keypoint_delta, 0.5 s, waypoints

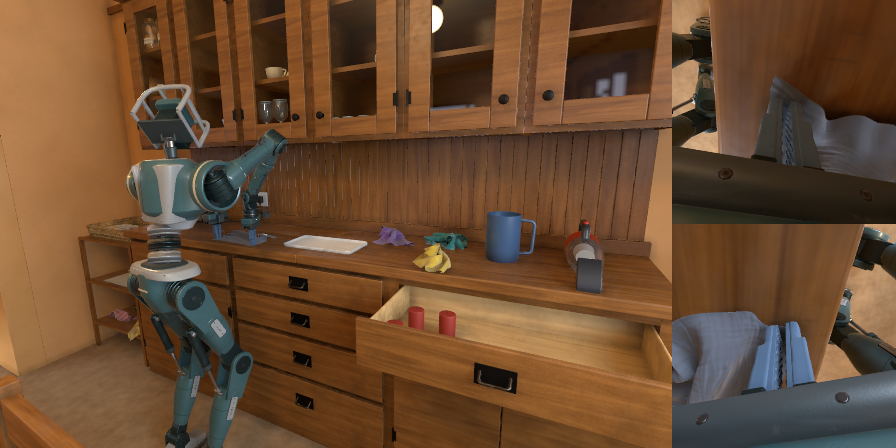R -391 401 1624, 0 100 1, -16 0 -99, 6. L -596 401 1761, 1 100 0, 57 -1 82, 5. Base. Camera 599, -1 20 98, 100 3 0

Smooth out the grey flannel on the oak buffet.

R504476504509500538495499457 L502476505523500534475500464 B500500500
